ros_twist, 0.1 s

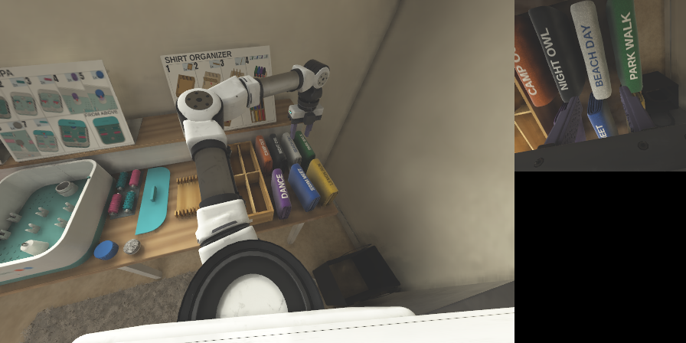R 774 -210 199, 0 1 -100, 17 -99 -1, 50. Base. Camera 245 -5 642, 62 -4 -78, -7 -100 0

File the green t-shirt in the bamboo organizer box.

twist: {linear: {x: 0.032, y: -0.136, z: 0.013}, angular: {x: 0.00, y: 0.00, z: 0.00}}
gripper: {position: 0.050}
cmd_vel: {linear: {x: 0.000, y: 0.000}, angular: {z: 0.00}}
